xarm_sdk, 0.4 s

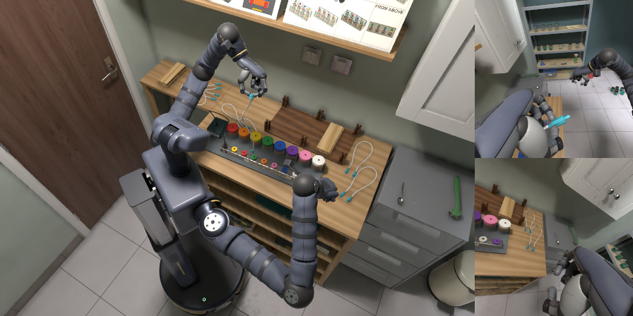R 422 -324 1227, 0 0 -100, 100 1 0, 11, tips 17 29 106, 18 65 108, 7 44 75, -10 40 66, -21 39 60. L 365 27 1446, -34 -37 -86, -74 67 1, 2, tips 18 -34 106, 18 -57 108, 6 -45 62, -10 -43 56, -22 -42 51. Base. Camera -63 -646 2204, 27 51 -81, 86 -50 -3
right.set_servo_cartesian([421.9, -323.6, 1227.1, 180.0, 0.1, 90.4])
right.set_gripper_position(94)
right.move_thumb(17.4, 29.0, 106.1)
right.move_index(17.8, 65.4, 107.7)
right.move_middle(6.6, 43.7, 74.5)
right.move_ring(-9.8, 40.4, 66.3)
right.move_little(-20.9, 39.0, 60.0)
left.set_servo_cartesian([365.1, 26.5, 1446.0, 179.6, -30.5, -131.8])
left.set_gripper_position(16)
left.move_thumb(17.6, -34.2, 106.0)
left.move_index(18.4, -56.9, 107.9)
left.move_middle(6.3, -45.1, 62.3)
left.move_ring(-10.5, -42.9, 55.6)
left.move_little(-22.2, -42.2, 50.9)
base.move(0.0, 0.0, 0.0)

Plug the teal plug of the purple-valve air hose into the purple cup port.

right.set_servo_cartesian([421.5, -323.7, 1227.3, 179.9, 0.0, 90.4])
right.set_gripper_position(95)
right.move_thumb(17.3, 28.8, 106.2)
right.move_index(17.8, 65.6, 107.7)
right.move_middle(6.6, 43.7, 74.6)
right.move_ring(-9.9, 40.4, 66.3)
right.move_little(-20.6, 39.1, 60.1)
left.set_servo_cartesian([343.7, -44.3, 1430.6, 179.9, -27.2, -143.3])
left.set_gripper_position(0)
left.move_thumb(18.2, -41.1, 102.1)
left.move_index(19.7, -48.9, 103.7)
left.move_middle(6.4, -44.3, 63.0)
left.move_ring(-10.7, -43.2, 55.3)
left.move_little(-21.5, -41.3, 50.7)
